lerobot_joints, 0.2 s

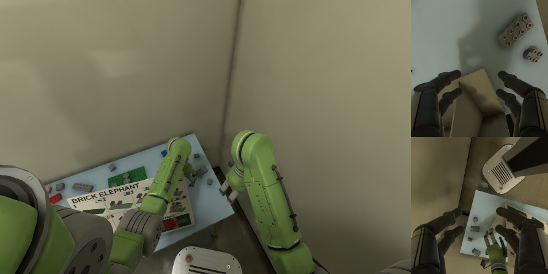R joints -29 -49 89 76 113 156 0, 344 -54 312, 0 0 -100, -77 63 0, 60, tips 18 -38 146, 18 37 147, -18 37 147, -18 -38 147. L joints -3 -15 47 54 34 -109 127, 433 180 79, -8 1 -100, -2 -100 -1, 64, tips 19 40 147, 18 -40 146, -18 -40 147, -18 40 147. Torso joints 834. Base. Camera 104 13 931, 57 10 -81, 17 -99 0
{"right_j1.pos": -28.6, "right_j2.pos": -48.6, "right_j3.pos": 88.6, "right_j4.pos": 75.8, "right_j5.pos": 112.6, "right_j6.pos": 156.5, "right_j7.pos": 0.5, "right_grip.pos": 47, "right_thumb_x.pos": 18.4, "right_thumb_y.pos": -38.1, "right_thumb_z.pos": 146.4, "right_index_x.pos": 18.4, "right_index_y.pos": 37.5, "right_index_z.pos": 146.5, "right_middle_x.pos": -18.4, "right_middle_y.pos": 37.5, "right_middle_z.pos": 146.5, "right_ring_x.pos": -18.4, "right_ring_y.pos": -38.0, "right_ring_z.pos": 146.5, "left_j1.pos": -3.3, "left_j2.pos": -15.5, "left_j3.pos": 46.6, "left_j4.pos": 53.7, "left_j5.pos": 34.5, "left_j6.pos": -109.0, "left_j7.pos": 127.2, "left_grip.pos": 51, "left_thumb_x.pos": 18.8, "left_thumb_y.pos": 39.8, "left_thumb_z.pos": 147.0, "left_index_x.pos": 18.4, "left_index_y.pos": -40.3, "left_index_z.pos": 146.5, "left_middle_x.pos": -18.4, "left_middle_y.pos": -40.2, "left_middle_z.pos": 146.5, "left_ring_x.pos": -18.4, "left_ring_y.pos": 39.9, "left_ring_z.pos": 146.5, "t1.pos": 834.2, "forward.pos": 0.0, "left.pos": 0.0, "turn_left.pos": 0.0}

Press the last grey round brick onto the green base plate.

{"right_j1.pos": -28.6, "right_j2.pos": -48.8, "right_j3.pos": 89.2, "right_j4.pos": 75.6, "right_j5.pos": 112.3, "right_j6.pos": 156.8, "right_j7.pos": 0.2, "right_grip.pos": 47, "right_thumb_x.pos": 18.4, "right_thumb_y.pos": -38.7, "right_thumb_z.pos": 146.8, "right_index_x.pos": 18.4, "right_index_y.pos": 37.7, "right_index_z.pos": 146.6, "right_middle_x.pos": -18.4, "right_middle_y.pos": 37.7, "right_middle_z.pos": 146.6, "right_ring_x.pos": -18.4, "right_ring_y.pos": -38.5, "right_ring_z.pos": 146.6, "left_j1.pos": -11.0, "left_j2.pos": -11.3, "left_j3.pos": 45.5, "left_j4.pos": 49.6, "left_j5.pos": 34.8, "left_j6.pos": -108.1, "left_j7.pos": 127.5, "left_grip.pos": 51, "left_thumb_x.pos": 18.7, "left_thumb_y.pos": 39.8, "left_thumb_z.pos": 147.1, "left_index_x.pos": 18.4, "left_index_y.pos": -40.3, "left_index_z.pos": 146.5, "left_middle_x.pos": -18.4, "left_middle_y.pos": -39.6, "left_middle_z.pos": 146.7, "left_ring_x.pos": -18.4, "left_ring_y.pos": 39.6, "left_ring_z.pos": 146.7, "t1.pos": 832.0, "forward.pos": 0.0, "left.pos": 0.0, "turn_left.pos": 0.0}
